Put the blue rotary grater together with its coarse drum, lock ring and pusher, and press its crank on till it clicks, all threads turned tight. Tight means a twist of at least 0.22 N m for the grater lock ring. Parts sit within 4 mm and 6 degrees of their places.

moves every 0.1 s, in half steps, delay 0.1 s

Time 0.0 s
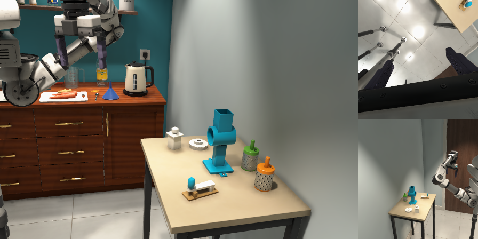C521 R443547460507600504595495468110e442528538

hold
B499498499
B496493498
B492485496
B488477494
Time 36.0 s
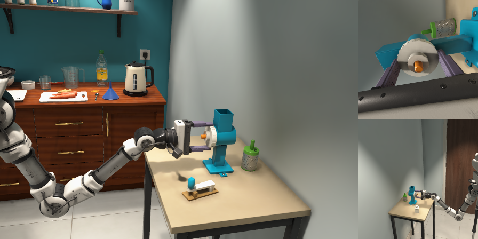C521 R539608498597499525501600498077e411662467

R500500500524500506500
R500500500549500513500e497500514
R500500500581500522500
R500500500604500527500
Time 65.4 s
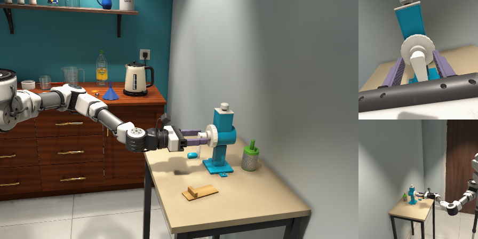C521 R531610497597501526526502403060e405595539

R443500486
R435500482
R429500481
R431500481
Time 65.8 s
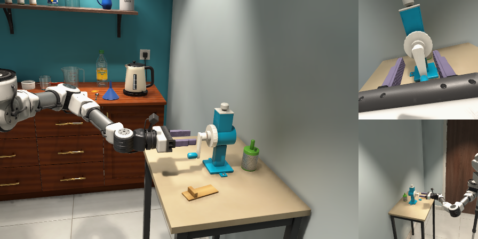C521 R519610494597501526526502403060e397595541

R447500486
R466500492
R484502495
hold
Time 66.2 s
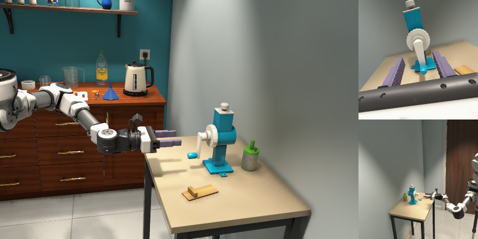C521 R509610491597501526526502403060e391596541

hold
hold
hold
hold
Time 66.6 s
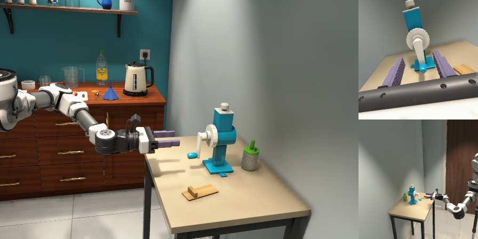C521 R508610491597501526526502403060e391596541

hold
hold
hold
hold
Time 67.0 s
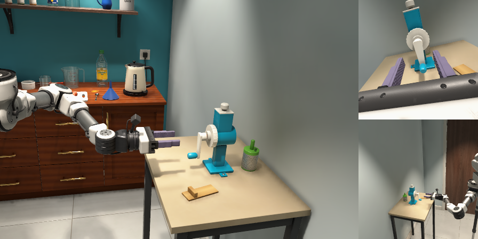C521 R508610491597501526526502403060e391596541

done
